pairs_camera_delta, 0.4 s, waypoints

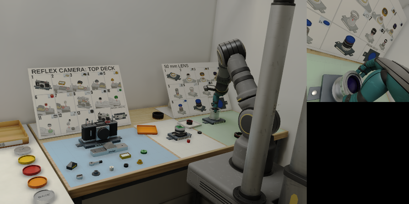R 318 34 1493, -6 96 28, 15 -27 95, 53, tips 13 7 104, 18 72 105, 3 72 105. Base. Camera 499, 6 -96 -28

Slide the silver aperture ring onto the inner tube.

position x=-1 y=+11 z=+3 grip=-15 thumb thumb_x=+1 thumb_y=+17 thumb_z=-2 index index_x=+0 index_y=-12 index_z=-1 middle middle_x=+0 middle_y=-6 middle_z=-1
